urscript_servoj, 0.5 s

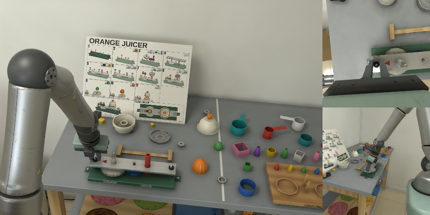R joints 15 16 2 134 15 12 -27, 453 -80 69, 31 0 -95, 0 -100 0, 18. Torso joints 532. Base. Camera -473 -351 990, 81 4 -59, 9 -99 5
servoj([0.2668, 0.2851, 0.0433, 2.3430, 0.2564, 0.2131, -0.4657])
rq_move(213)
set_torso([0.532])
set_base([0.000, 0.000, 0.0000])

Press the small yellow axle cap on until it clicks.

servoj([0.2682, 0.2871, 0.0448, 2.3435, 0.2574, 0.2104, -0.4670])
rq_move(190)
